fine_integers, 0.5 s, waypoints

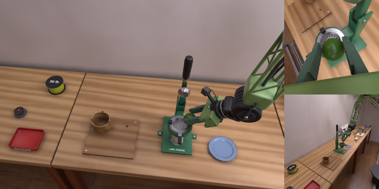R 866 78 190, 57 42 -71, 59 -80 0, 45. Base. Camera 439 477 953, 60 -28 -75, -43 -90 -1
86635,7832,18973,-25639,-8419,-10584,4459,0,0,0

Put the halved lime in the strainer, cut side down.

88544,10464,16599,-25458,-8730,-10508,4442,-2,2,0
